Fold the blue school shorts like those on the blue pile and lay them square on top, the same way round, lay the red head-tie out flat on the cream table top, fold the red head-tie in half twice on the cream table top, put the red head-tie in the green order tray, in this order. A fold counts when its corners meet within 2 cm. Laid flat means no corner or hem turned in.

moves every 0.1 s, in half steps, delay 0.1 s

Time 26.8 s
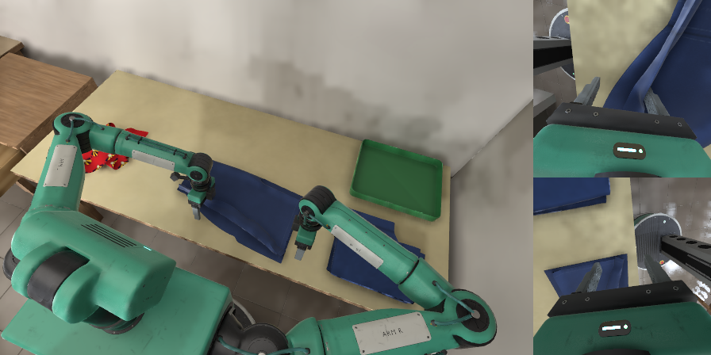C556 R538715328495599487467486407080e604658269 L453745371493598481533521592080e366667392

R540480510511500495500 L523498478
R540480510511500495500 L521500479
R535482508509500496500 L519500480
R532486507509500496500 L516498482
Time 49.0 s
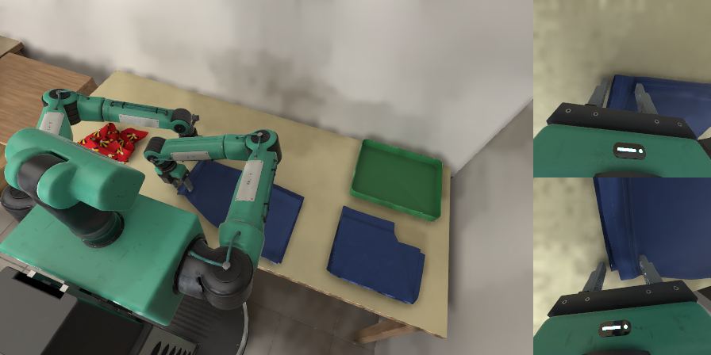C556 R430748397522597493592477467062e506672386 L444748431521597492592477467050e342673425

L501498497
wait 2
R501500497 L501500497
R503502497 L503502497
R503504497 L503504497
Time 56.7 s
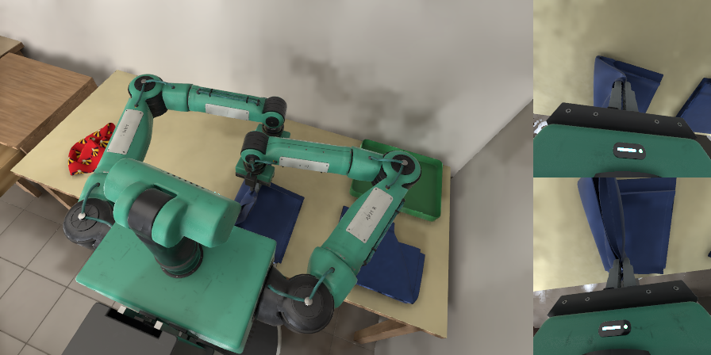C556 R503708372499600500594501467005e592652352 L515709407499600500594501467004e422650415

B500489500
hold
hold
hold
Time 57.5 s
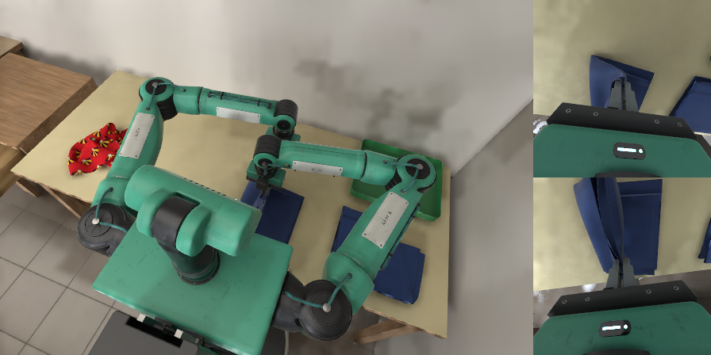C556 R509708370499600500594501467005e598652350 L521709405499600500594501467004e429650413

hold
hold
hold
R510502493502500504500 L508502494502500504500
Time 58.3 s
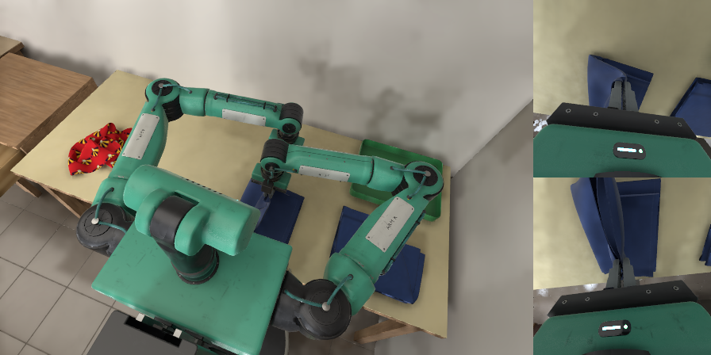C556 R513711368495600502594505467005e605655344 L525711403495600502594505467004e435650412

R543526478505500515500 L541526479507500515500
R539528480504502514500 L537526481506500513500
R536528482506502513500 L534528483506500513500e568506476
R534530483506500513500 L533532485506500513500
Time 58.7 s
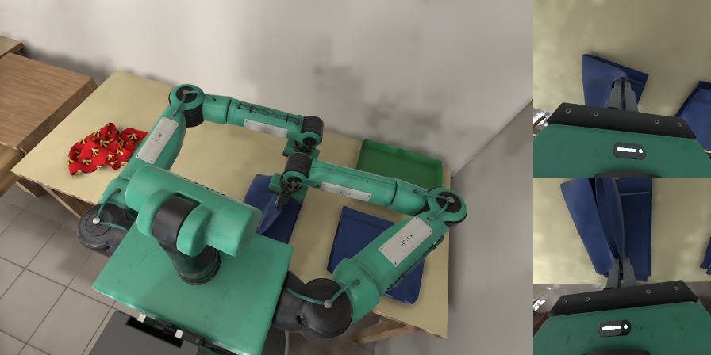C556 R522717364484599505593517467005e618663330 L535716399484599506593517467004e451652408

R532534483504500514500 L533532485506500513500
R530536484505500515500 L531534486505502515500
R529536487507500516500 L528536490507502515500
R527538488507500515500 L526538489507500515500
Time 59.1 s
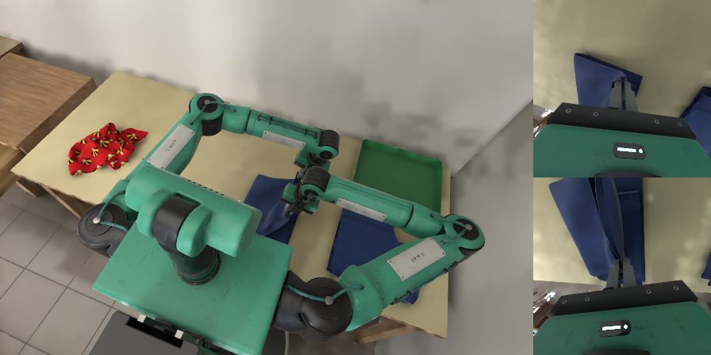C556 R530724361474596509590528468005e626670314 L542724396473596509590528467004e465655402

R525540487505500515500 L526540489507500515500
R523544488506500517500e520516427 L524544489507500515500
R524546489505500515500 L522546490507500515500
R520542491504500514500 L518542492507500515500
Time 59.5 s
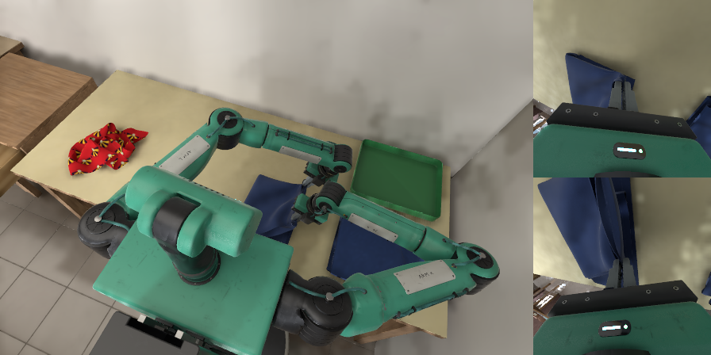C556 R536733358462592514586540469005e631675297 L548733394462592513586540469004e478661394

R514536492505500511500 L515538493505500511500
R508528494504500509500 L509528496504502509500
R505520496503500507500 L505518498504502505500e521532478
R501510497 L501508497503500501500
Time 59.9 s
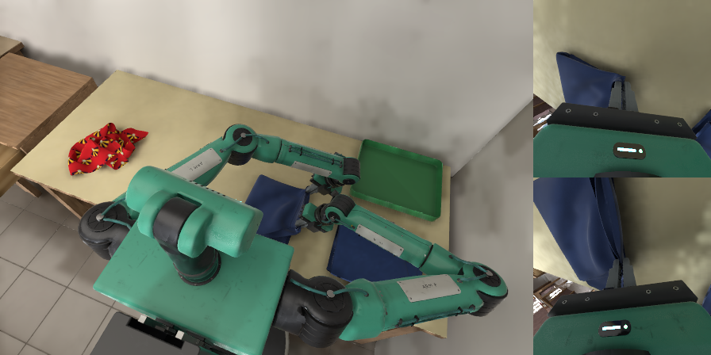C556 R540742357454587516582549471005e633677288 L552742392454587516582549470004e487668385

hold
hold
L497500499
hold
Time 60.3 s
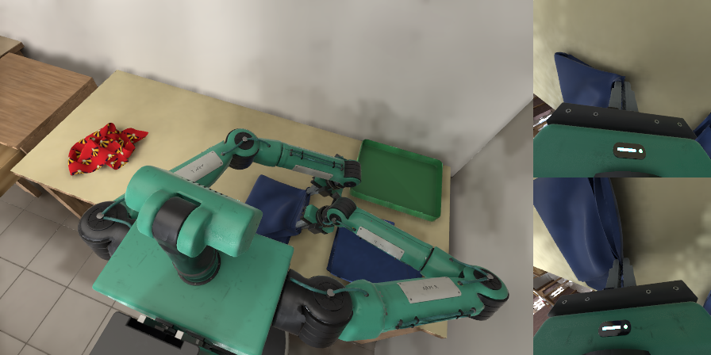C556 R541743357453586517582550471005e633678286 L552743392453587517582550471004e488671385

hold
hold
hold
R498500496498500495540 L500498500498500496540
R503500497495500489540 L504498498496500491540
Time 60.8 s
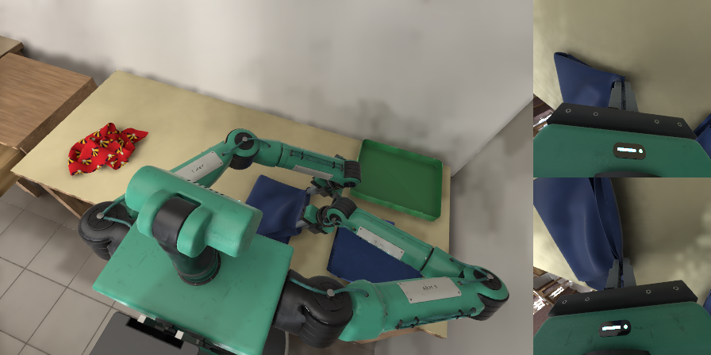C556 R541743357453587517582550471005e633678286 L553743392454587517582550471004e488671385

R505500496494500483540 L507500497493500484540
R509502496493500479500 L509502496493500479520
R511502495492500477500 L510502493492500477500
R510502493491500475500 L510502493492500477500
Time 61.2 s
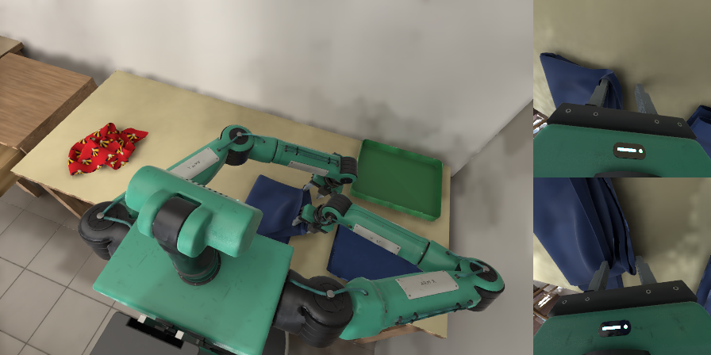C556 R543744356465593512587537469050e632677291 L555744392465593513587538469050e484671388

R510502493491500475500 L511502495491500475500
R513502494492500477500 L513500494491500475500
R515502493492500477500 L515500493492500477500
R514502492491500475500 L515500493492500477500
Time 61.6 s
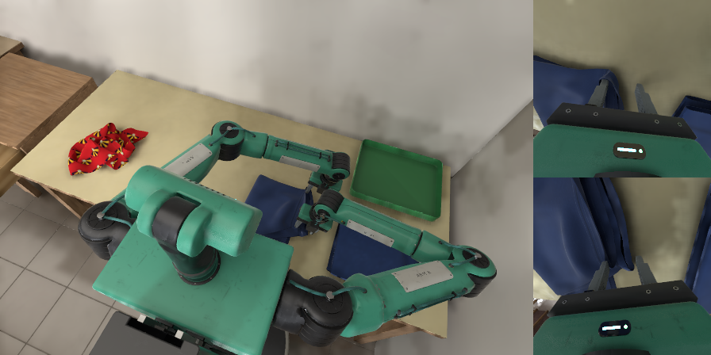C556 R546745355482598506592519467050e631677299 L558745390482598506592519467050e477672394

R512502492492500477500 L512502492493500479500
R511502495494500481500 L510500493494500481500e482508513
R509500496496500486500e493492523 L509500496493500485500e488504508
R506500495496500491500 L507498497496500491500e493506503
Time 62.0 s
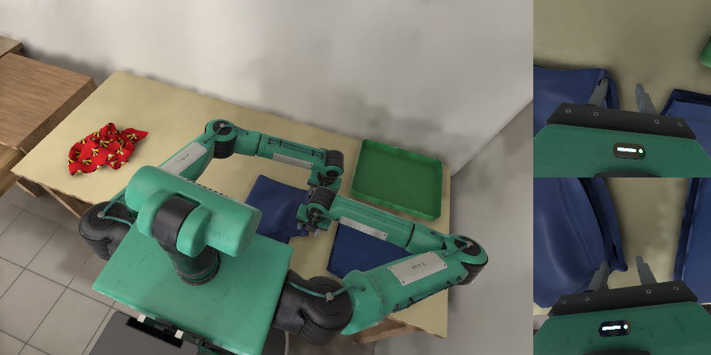C556 R548746354496600501594505466050e629676306 L561745389495600502594505466050e472674397

R501498497498500495500 L503498497498500495500
hold
hold
hold
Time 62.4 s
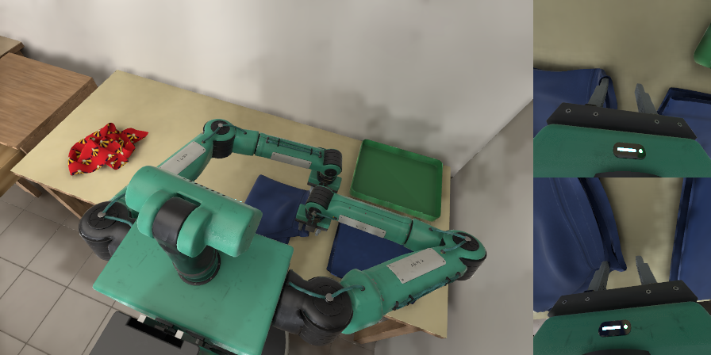C556 R549746353500600500594500466050e628675308 L562745389500600499594500466050e470675398

hold
L496498500
L493498499
hold
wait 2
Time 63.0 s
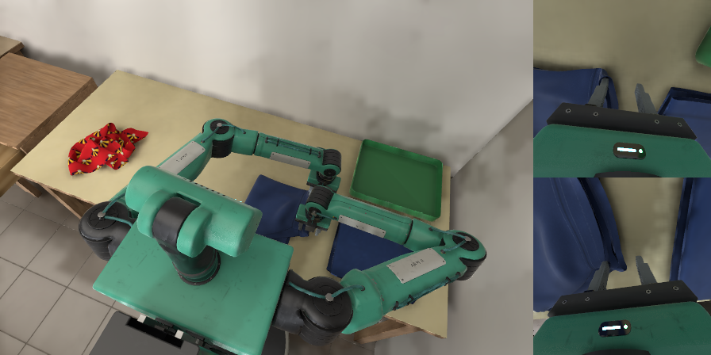C556 R549746353500600500594500466050e628675308 L561746389500600499594500466050e470675398

R496498500 L503500497
R495498502 L509500496
R492498506 L515500493
R490496507 L520500491
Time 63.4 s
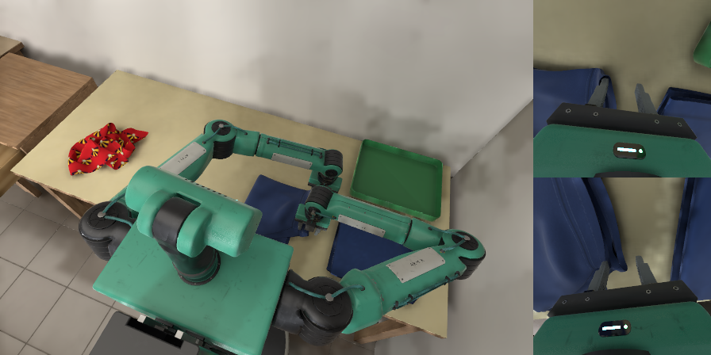C556 R549746354500600500594500466050e628675309 L563746389499600499594500466050e471675398

R491498504 L521500488
R492500501 L520498491
R494504501 L518494492
R496508500 L515492493
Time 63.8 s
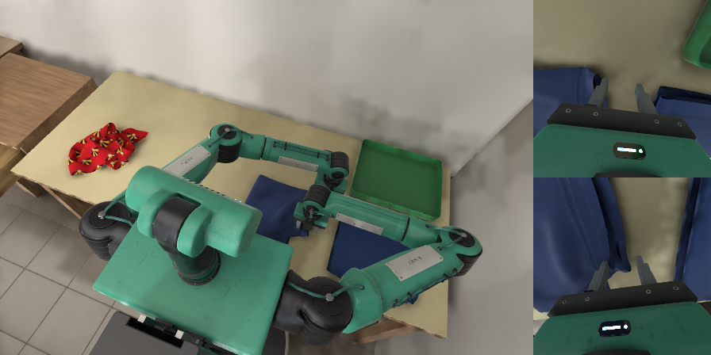C556 R547746355500600500594500466050e627676311 L568746387499600499594500466050e475676394

R496510500 L510492493
R496508500 L506492495
hold
hold
